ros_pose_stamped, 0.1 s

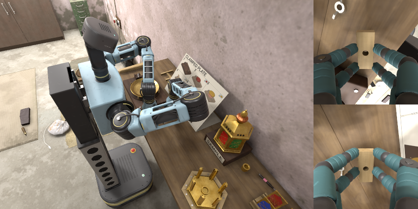R 398 -58 52, 1 0 -100, 95 -31 1, 20, tips 19 -17 130, 19 19 131, -19 18 131, -19 -18 130. L 257 -28 52, 0 0 -100, -90 -43 0, 20, tips 19 18 130, 19 -19 130, -19 -18 131, -19 18 130. Base. Camera 10 -657 896, 28 61 -74, 91 -42 0
right_pose: {position: {x: 0.3979, y: -0.0580, z: 0.0523}, orientation: {x: 0.809, y: 0.588, z: 0.001, w: 0.003}}
right_gripper: {position: 0.0200}
right_thumb: {thumb_x: 0.0189, thumb_y: -0.0175, thumb_z: 0.1303}
right_index: {index_x: 0.0186, index_y: 0.0187, index_z: 0.1307}
right_middle: {middle_x: -0.0186, middle_y: 0.0182, middle_z: 0.1308}
right_ring: {ring_x: -0.0186, ring_y: -0.0181, ring_z: 0.1304}
left_pose: {position: {x: 0.2573, y: -0.0285, z: 0.0515}, orientation: {x: 0.846, y: -0.533, z: 0.000, w: 0.002}}
left_gripper: {position: 0.0201}
left_thumb: {thumb_x: 0.0186, thumb_y: 0.0176, thumb_z: 0.1300}
left_index: {index_x: 0.0186, index_y: -0.0187, index_z: 0.1303}
left_middle: {middle_x: -0.0186, middle_y: -0.0183, middle_z: 0.1307}
left_ring: {ring_x: -0.0186, ring_y: 0.0180, ring_z: 0.1304}
base: {forward: 0.0000, left: 0.0000, turn_left: 0.000}

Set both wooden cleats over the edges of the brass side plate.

right_pose: {position: {x: 0.3975, y: -0.0584, z: 0.0527}, orientation: {x: 0.809, y: 0.588, z: 0.001, w: 0.003}}
right_gripper: {position: 0.0050}
right_thumb: {thumb_x: 0.0189, thumb_y: -0.0032, thumb_z: 0.1244}
right_index: {index_x: 0.0186, index_y: -0.0051, index_z: 0.1201}
right_middle: {middle_x: -0.0186, middle_y: -0.0054, middle_z: 0.1204}
right_ring: {ring_x: -0.0186, ring_y: 0.0044, ring_z: 0.1202}
left_pose: {position: {x: 0.2563, y: -0.0078, z: 0.0826}, orientation: {x: 0.876, y: -0.482, z: -0.001, w: 0.002}}
left_gripper: {position: 0.0051}
left_thumb: {thumb_x: 0.0186, thumb_y: 0.0035, thumb_z: 0.1242}
left_index: {index_x: 0.0186, index_y: 0.0043, index_z: 0.1202}
left_middle: {middle_x: -0.0186, middle_y: 0.0053, middle_z: 0.1202}
left_ring: {ring_x: -0.0186, ring_y: -0.0046, ring_z: 0.1202}
base: {forward: 0.0000, left: 0.0001, turn_left: 0.000}
